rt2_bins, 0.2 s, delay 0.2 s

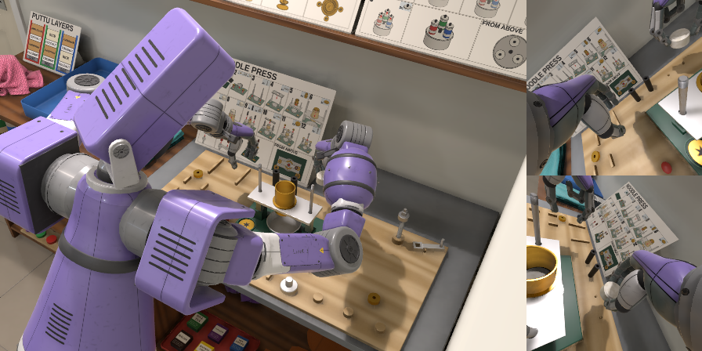R 607 -155 160, 0 0 -100, 66 75 0, 33, tips 15 22 124, 23 69 125, 7 70 125, -10 40 59. L 547 67 160, 0 0 -100, -99 14 0, 44, tips 15 -17 124, 24 -76 125, 7 -77 125, -10 -40 66. Base. Camera -414 -585 1100, 65 39 -65, 52 -85 1

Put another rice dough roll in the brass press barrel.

0 95 142 142 129 127 77 209 128 128 128 128 128 128 128 128 128 128 128 128 128 128 128 128 128 128 137 128 128 128 128 128 128 128 128 128 128 128 128 128 128 128
